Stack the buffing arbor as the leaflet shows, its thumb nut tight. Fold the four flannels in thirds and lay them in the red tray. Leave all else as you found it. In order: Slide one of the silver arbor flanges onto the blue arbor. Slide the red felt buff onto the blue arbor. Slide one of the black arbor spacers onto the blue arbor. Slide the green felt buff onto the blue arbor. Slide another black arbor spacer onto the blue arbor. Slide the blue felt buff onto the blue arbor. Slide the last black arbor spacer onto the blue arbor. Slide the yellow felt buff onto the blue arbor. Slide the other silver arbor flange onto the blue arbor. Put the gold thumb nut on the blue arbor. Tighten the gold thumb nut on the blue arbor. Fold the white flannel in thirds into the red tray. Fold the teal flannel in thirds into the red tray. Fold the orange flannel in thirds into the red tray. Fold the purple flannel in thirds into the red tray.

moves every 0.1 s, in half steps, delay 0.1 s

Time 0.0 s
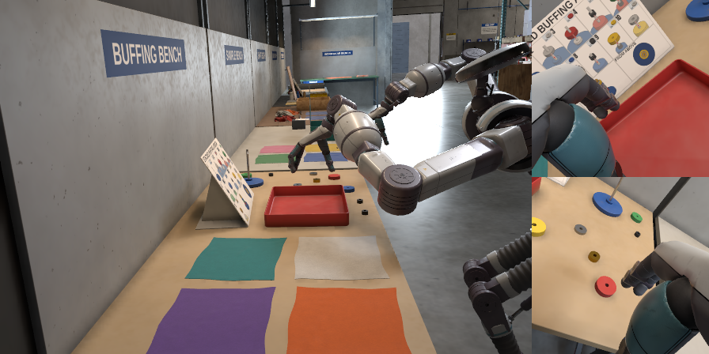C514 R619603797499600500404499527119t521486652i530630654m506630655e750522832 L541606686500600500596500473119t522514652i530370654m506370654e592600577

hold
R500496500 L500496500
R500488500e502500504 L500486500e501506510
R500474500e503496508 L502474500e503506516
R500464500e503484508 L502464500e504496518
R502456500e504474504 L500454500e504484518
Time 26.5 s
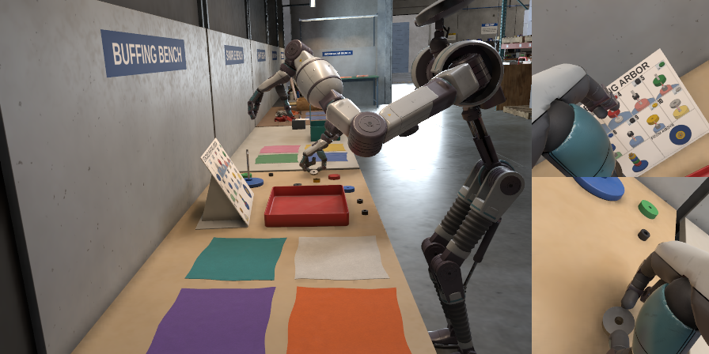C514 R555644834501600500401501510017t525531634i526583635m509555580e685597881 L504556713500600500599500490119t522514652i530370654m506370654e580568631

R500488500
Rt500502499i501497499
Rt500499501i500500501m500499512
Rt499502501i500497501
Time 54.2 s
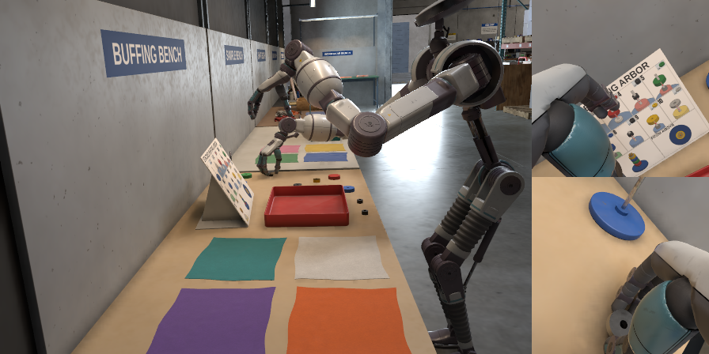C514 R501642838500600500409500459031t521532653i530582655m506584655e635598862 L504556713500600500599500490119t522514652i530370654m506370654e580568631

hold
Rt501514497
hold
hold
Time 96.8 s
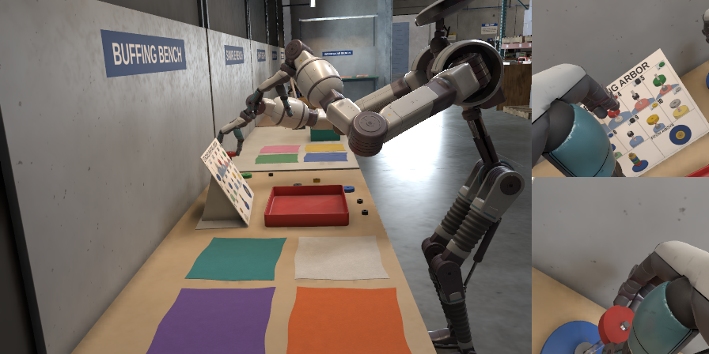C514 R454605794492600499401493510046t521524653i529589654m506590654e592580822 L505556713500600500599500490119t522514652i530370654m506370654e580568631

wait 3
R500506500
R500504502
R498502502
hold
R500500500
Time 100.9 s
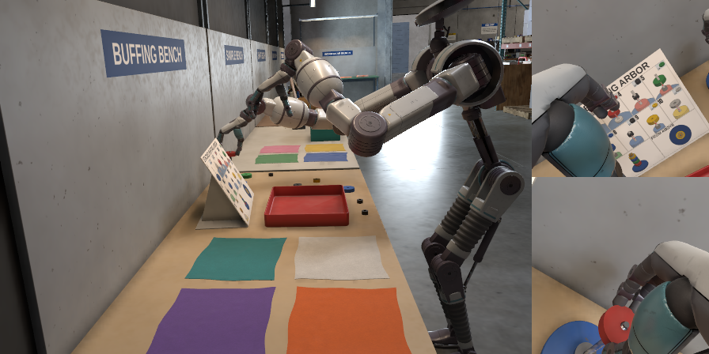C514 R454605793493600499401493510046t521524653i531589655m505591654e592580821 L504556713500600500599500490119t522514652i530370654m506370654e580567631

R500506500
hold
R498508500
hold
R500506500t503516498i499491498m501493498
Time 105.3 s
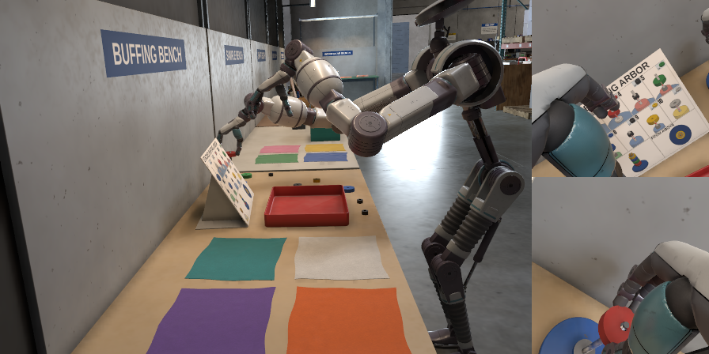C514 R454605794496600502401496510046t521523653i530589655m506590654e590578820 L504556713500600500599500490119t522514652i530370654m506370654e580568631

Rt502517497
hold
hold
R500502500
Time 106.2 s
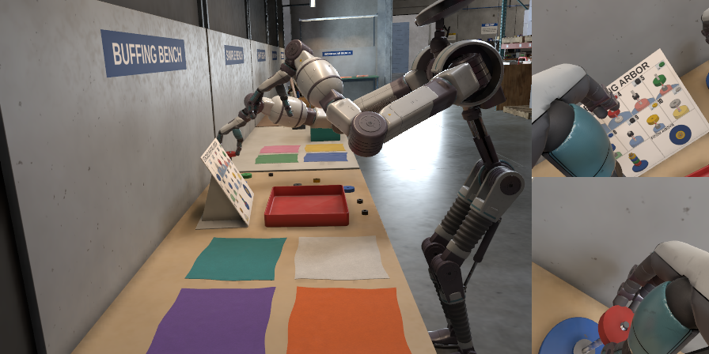C514 R454605794496600502401496510046t521523653i530589655m506590654e590578820 L505556713500600500599500490119t522514652i530370654m506370654e580567631

hold
hold
hold
hold
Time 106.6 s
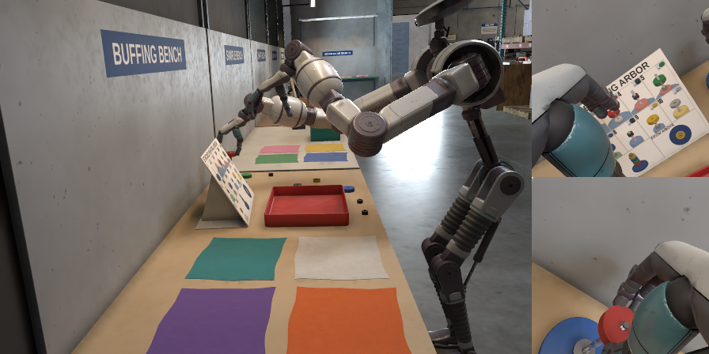C514 R454605794496600502401496510046t521524653i530589655m506590654e590578820 L504556713500600500599500490119t522514652i530370654m506370654e580568631

hold
hold
R498502500
hold
hold
R498502500
hold
R498502500
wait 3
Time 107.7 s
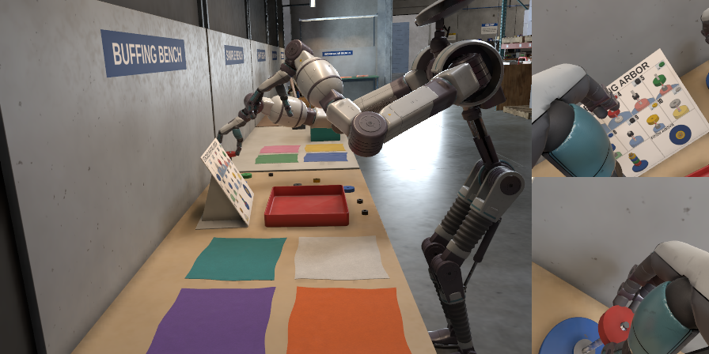C514 R454605794496600502401496510046t521524653i530589655m506590654e590578819 L505556713500600500599500490119t522514652i530370654m506370654e580568631

hold
R498502500500500498500
hold
R498502500500500496500
hold
R498500500498500496500
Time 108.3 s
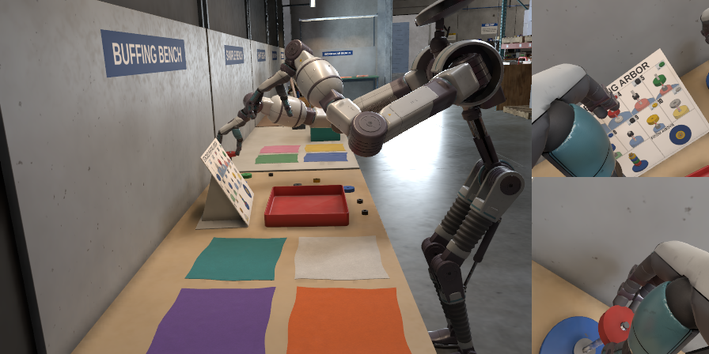C514 R454605794498600502401498510046t521524653i530589655m506590654e589577819 L505556713500600500599500490119t522514652i530370654m506370654e580568631

hold
hold
R500502500
hold
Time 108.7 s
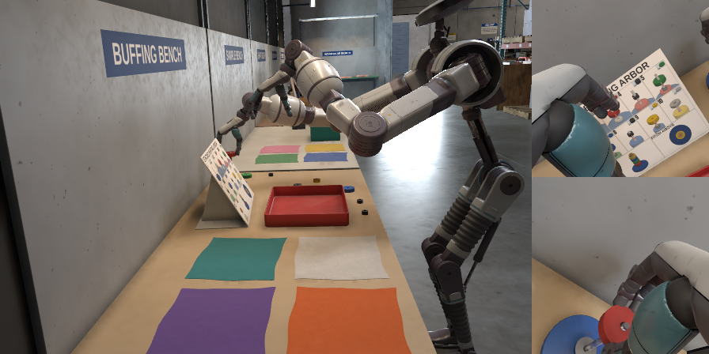C514 R453605793500600501401500510046t521524653i530589655m506590654e588576818 L504556713500600500599500490119t522514652i530370654m506370654e580568631

hold
R500498500
R500496500
R502494502
R502494502500500502500
hold
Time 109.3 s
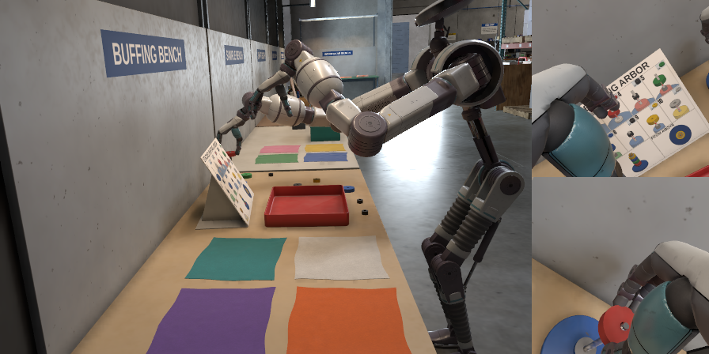C514 R454604794500600501401500510046t521524653i530589655m506590654e588576819 L504556713500600500599500490119t522514652i530370654m506370654e580567631

R500502500
R500504500
hold
R500502500
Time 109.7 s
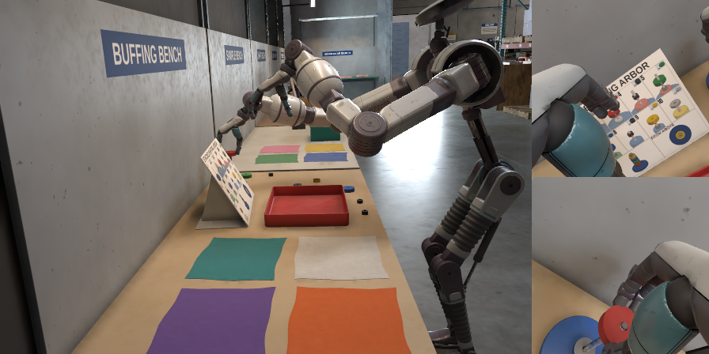C514 R454605794499600501401499510046t521524653i530589655m506590654e589577819 L504556713500600500599500490119t522514652i530370654m506370654e580568631

hold
hold
hold
R500500498
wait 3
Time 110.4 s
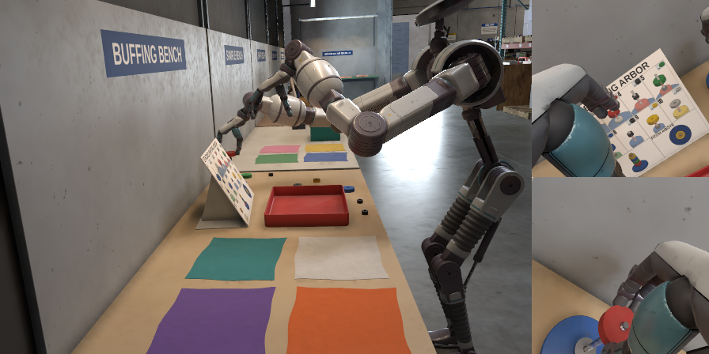C514 R454605793499600501401499510046t521524653i530589655m506590654e589577819 L504556713500600500599500490119t522514652i530370654m506370654e580568631

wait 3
R500500502
R500502502500494500500
R500502500500480500500
R500502500500472500500
R500502500500472500500
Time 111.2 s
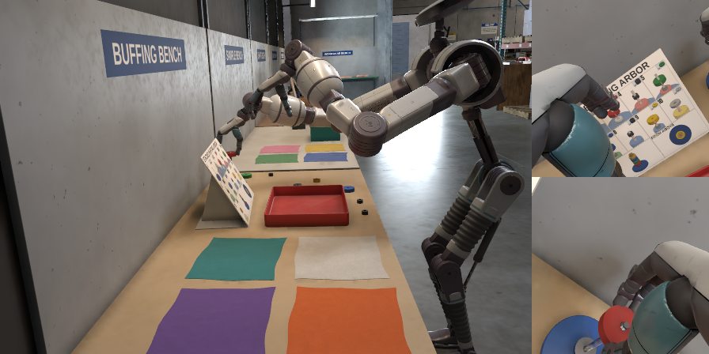C514 R454605794499600501400499499046t521524653i530589655m506590654e589576820 L504556713500600500599500490119t522514652i530370654m506370654e580568631

R500502498500478500500
R500502498500484500500
hold
R502502500498502500500
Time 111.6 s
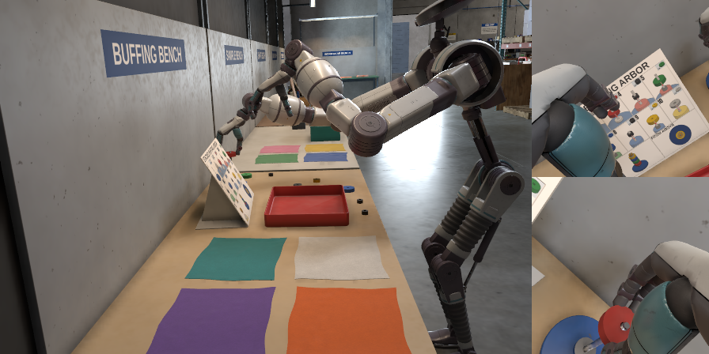C514 R454605793499600501401499487046t521524653i530589655m506590654e589576821 L505556713500600500599500490119t522514652i530370654m506370654e580568631

R502502500498510500500
R500502500500518500500
R498500500500526500500
R498500500500530500500
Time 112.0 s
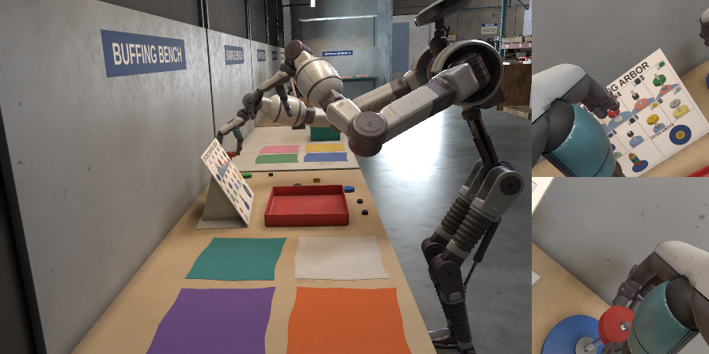C514 R454606794499600501400499496046t521524653i530589655m506590654e589577820 L504556713500600500599500490119t522514652i530370654m506370654e580568631

R498500502502532500500
R498502502502534500500
R496500502502532500500
R498500502500528500500
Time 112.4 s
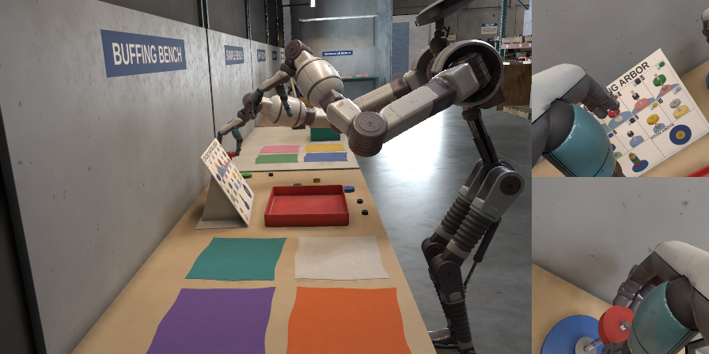C514 R453606794499600501402499522046t522524653i530589655m506590654e588577816 L504556713500600500600500490119t522514652i530370654m506370654e580568631

R498500502500522500500
R500502502502516500500
hold
R502502500500498500500
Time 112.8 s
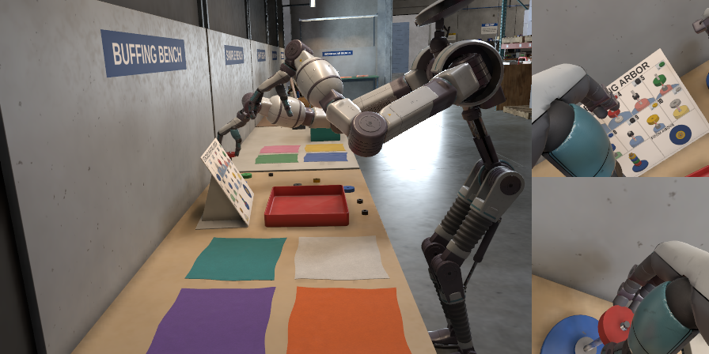C514 R453606794499600501406499534046t522524653i530589655m506590654e587577814 L504556713500600500600500490119t522514652i530370654m506370654e580567631

R502504500500490500500
R502504500500482500500
R500502500500474500500
R500500500500468500500
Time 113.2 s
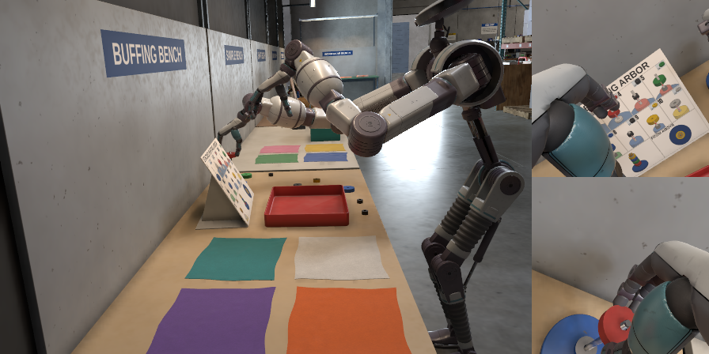C514 R454606794499600501403499522046t522524653i530589655m506590654e588578816 L504556713500600500599500490119t522514652i530370654m506370654e580568631

R500500500500474500500
R500500500500486500500
hold
hold
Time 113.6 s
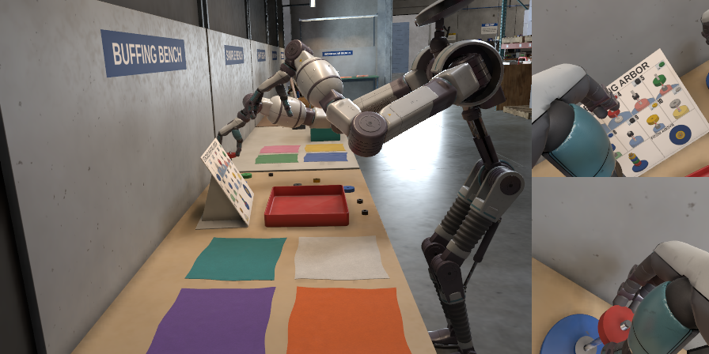C514 R454606794499600502401499510046t522524653i530589655m506590654e589578818 L504556713500600500599500490119t522514652i530370654m506370654e580568631

R500500500
R500504500
R500510500
R500514500
R500514500
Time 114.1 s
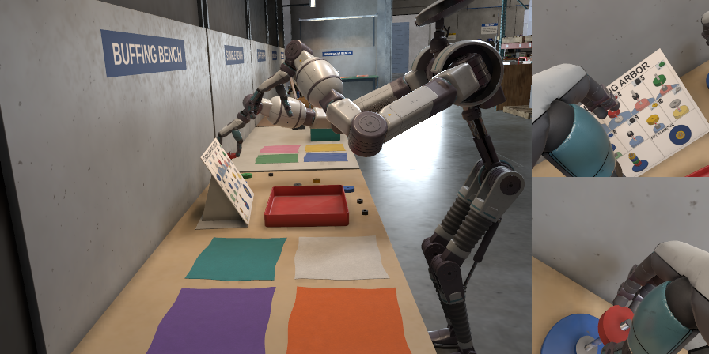C514 R454608794499600501401499511046t522524653i530589655m506590654e589578818 L504556713500600500599500490119t522514652i530370654m506370654e580568631

R500512498
R500512500
R500512500
R500514500
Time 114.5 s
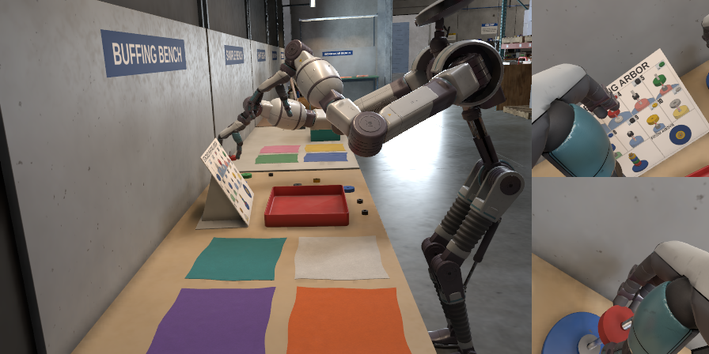C514 R454610794499600501401499511046t522524653i530589655m506590654e590579817 L504556713500600500599500490119t522514652i530370654m506370654e580568631

R500514500
R500512500
R500510500
R500512500
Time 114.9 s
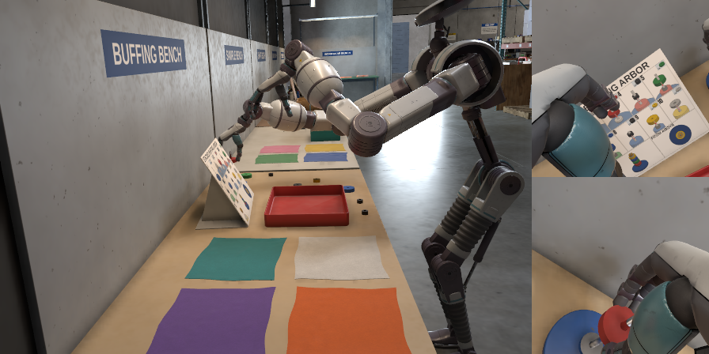C514 R454613794499600501401499511046t522524653i530589655m506590654e590580817 L504556713500600500599500490119t522514652i530370654m506370654e580568631

R500514500
R500512498
R500512498
R500510500
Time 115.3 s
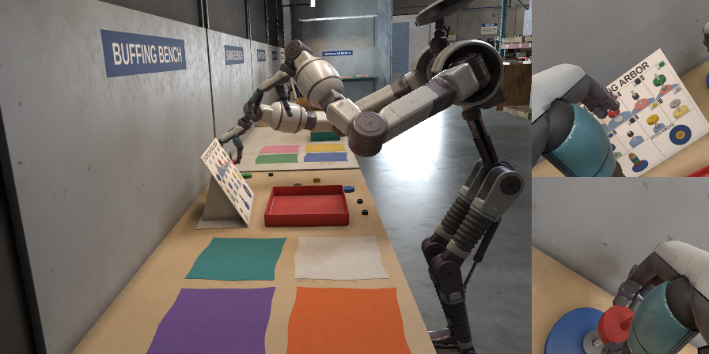C514 R454616794499600501401499511046t521524653i530589655m506590654e590581817 L504556713500600500599500490119t522514652i530370654m506370654e580568631

R500512500
R500512500
R500512500
R500512500
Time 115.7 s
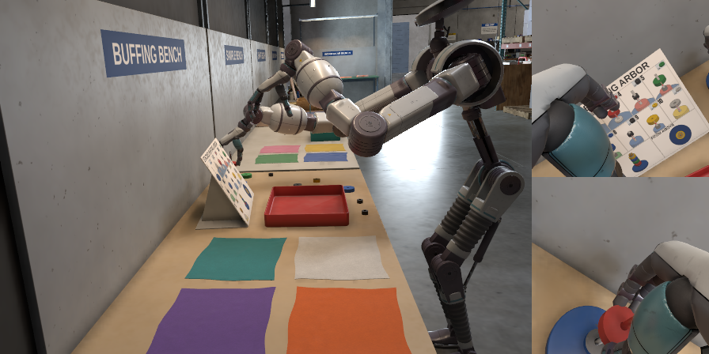C514 R454618794499600501401499511046t521524653i530589655m506590654e591582816 L504556713500600500599500490119t522514652i530370654m506370654e580568631

R500512500
R500512500
R500512500
R500512500
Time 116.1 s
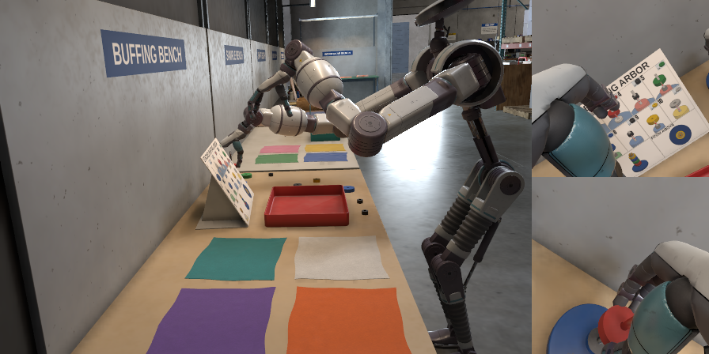C514 R453620794499600501401499511046t521524653i530589655m506590654e591583816 L504556713500600500599500490119t522514652i530370654m506370654e580568631

R500514500
R500512500t500517497i499491498
R502512500
R500512500
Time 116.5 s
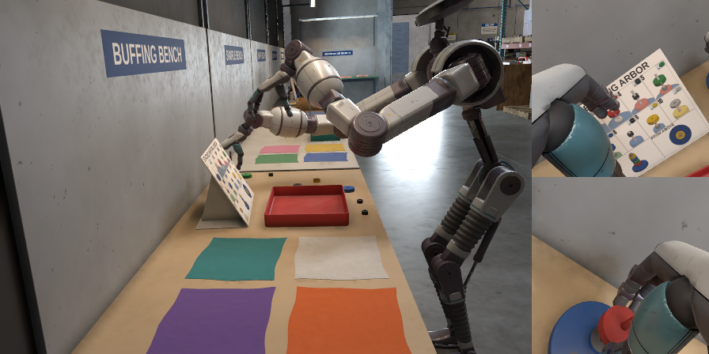C514 R454623794499600501401499511046t521524653i530589654m506590654e591584816 L504556713500600500599500490119t522514652i530370654m506370654e580568631

R500512500
R500510500
R500506500
hold
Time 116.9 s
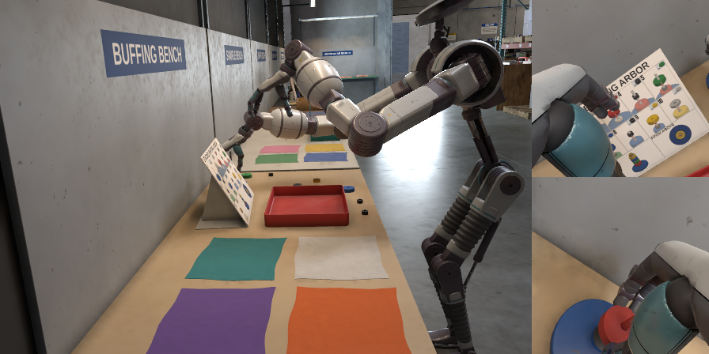C514 R454625794499600501401499511046t521524653i530589654m506590654e592584815 L504556713500600500599500490119t522514652i530370654m506370654e580568631

hold
Rt501514498i500492499m501494499
Rt500506499i500497499m500498499
Rt500499500i500501500m499500500
Rm500501500
hold
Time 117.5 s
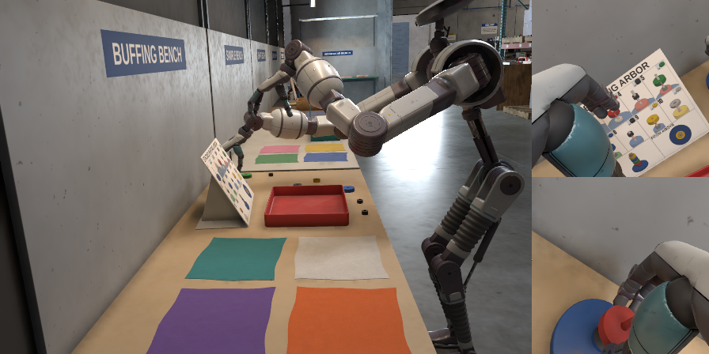C514 R454625793499600501401499511049t520522653i530590654m505591654e592584815 L504556713500600500599500490119t522514652i530370654m506370654e580568631

Rt500500499i500501500m501501500
Rt500499500i500502500m500502500
Rt500495500i500507500m500506500
Rt501492500i500511499m500510499
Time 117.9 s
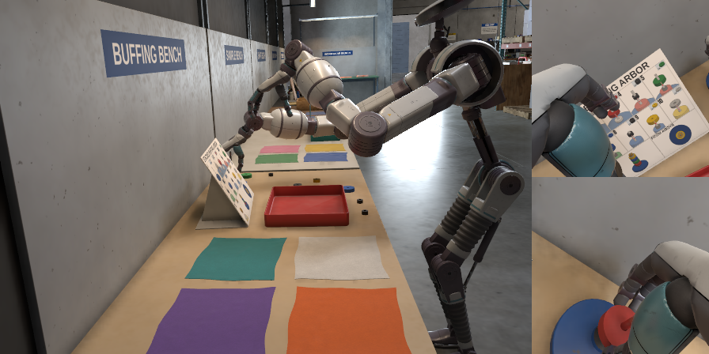C514 R454625794499600501401499511052t520520653i530592655m506593655e592584815 L504556713500600500599500490119t522514652i530370654m506370654e580568631

Rt501494500i500508500m500507500
Rt501498500i500503500m500503500
hold
hold
R500486500
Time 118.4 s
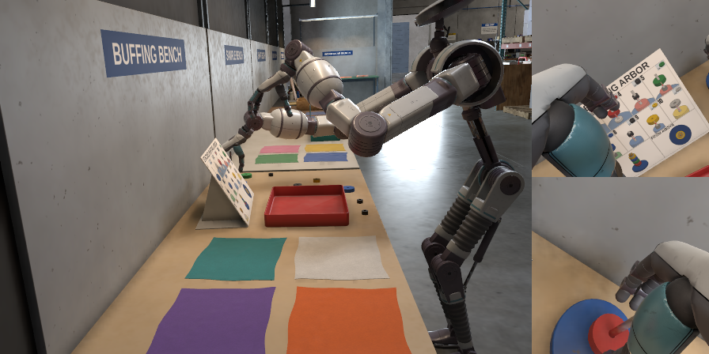C514 R454625794499600501401499511067t521514653i530601654m506602654e592584815 L504556713500600500599500490119t522514652i530370654m506370654e580568631

R500466500
R500438500
R500422500
R500412500e485466513
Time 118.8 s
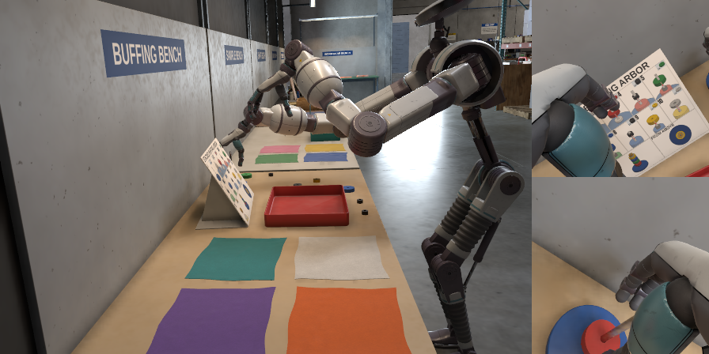C514 R454614794499600501401499511067t521514653i530601654m506602654e590581817 L504556713500600500599500490119t522514652i530370654m506370654e580567631

R500410500e485462513
R500424500
R500442500
R500470500
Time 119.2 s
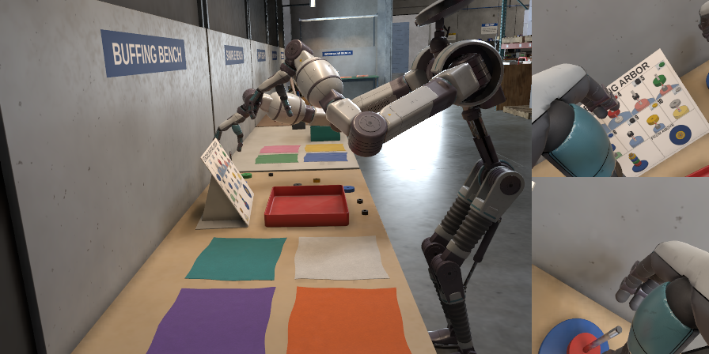C514 R454599793499600501401499510067t521514653i530601654m506602654e588576818 L504556713500600500599500490119t522514652i530370654m506370654e580567631

hold
hold
hold
R511498511
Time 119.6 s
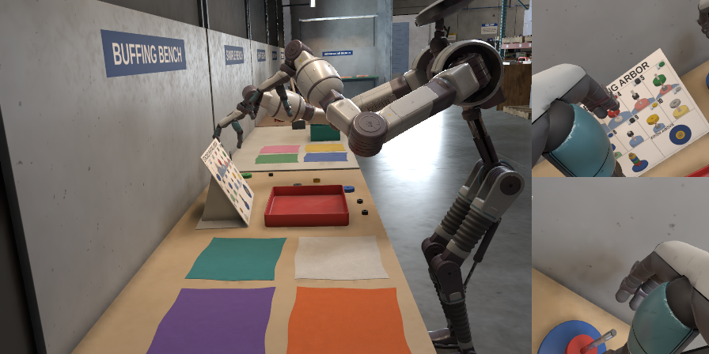C514 R454597793499600501401499510067t521514653i530601654m506602654e587574818 L504556713500600500599500490119t522514652i530370654m506370654e580568631

R522498522t500503500i500498500m500498500
R537498537t500506500i500495500m500495500
R550498546498500500500t500509500i500492500m500492500
R561498559t500510500i500494500m500490500
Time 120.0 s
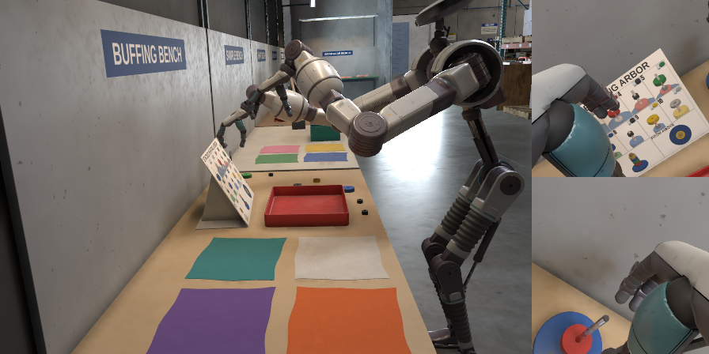C514 R461596800499600501401498511056t522520653i530596655m506597654e593579826 L504556713500600500599500490119t522514652i530370654m506370654e580568631

R569498566t500503500i500495500m500495500
R572502568t500502500i500495500m500496500
R572512568t500499500i500499500m500499500
R569528566t500505499i500497499m500498499e563530566
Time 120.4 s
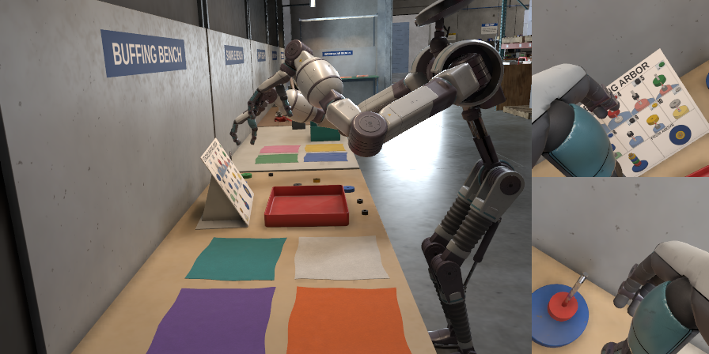C514 R475597814498600501401498511046t522524653i530590654m506590654e604587840 L504556713500600500599500490119t522514652i530370654m506370654e580568631

R565540564498500498500t500501500i500499500m500499500
R561556557t500502500i500498500
R556568551t500507499i500495500m500497500
R548574546498498498500t500500501i500501500m500500501
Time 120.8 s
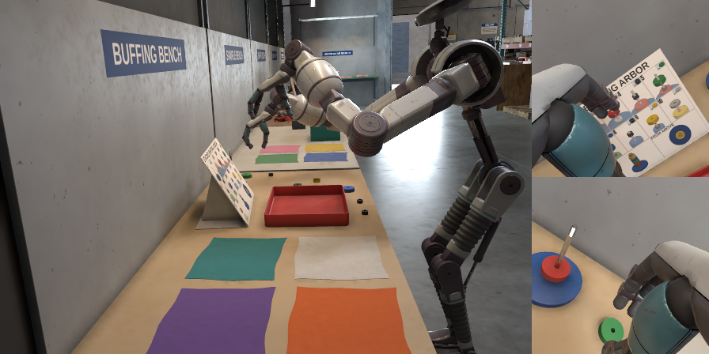C514 R488608826498600501401498511040t522528653i530588654m506589654e619594851 L504556713500600500599500490119t522514652i530370654m506370654e580568631

R545578542i500502500m500501500
R541582540
R537586533500500498500t500499500
R530580527
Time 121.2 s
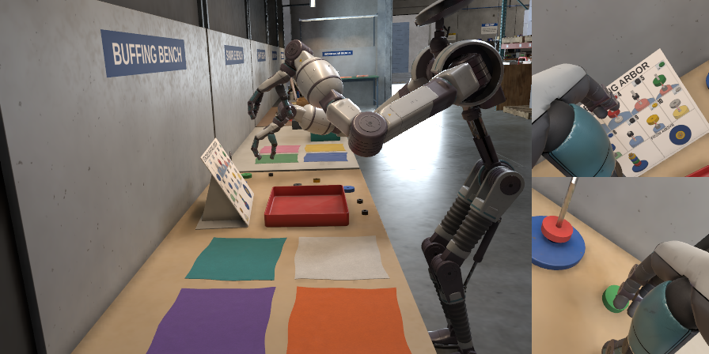C514 R496624834499600500400499510043t521526654i530590654m506589654e631601856 L504556713500600500599500490119t522514652i530370654m506370654e580568631

R522572520
R513556513
R507540509
R504520502
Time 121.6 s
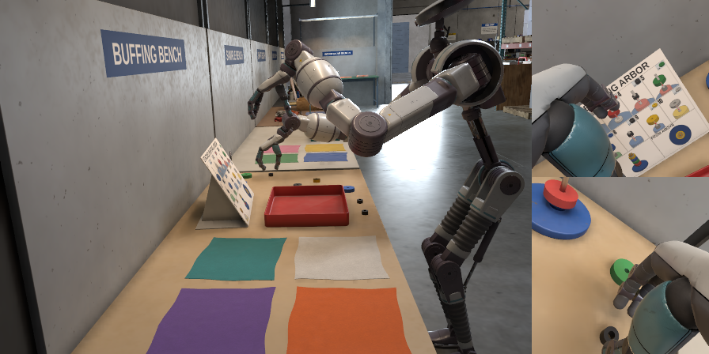C514 R500637837500600500400500510043t521527653i530590654m506589654e637605856 L504556713500600500599500490119t522514652i530370654m506370654e580567631

R502508500
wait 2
R500502502
R498506502
R498510502
